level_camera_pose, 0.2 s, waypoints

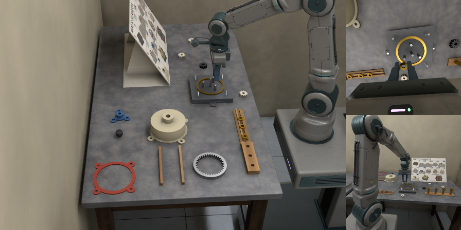R 164 1062 1452, 0 100 0, -3 0 100, 21. Base. Camera 1161, 0 66 75, 100 0 0
R541765613500600500497500600021 B500500500

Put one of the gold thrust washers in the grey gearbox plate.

R536766620500600500494500600018
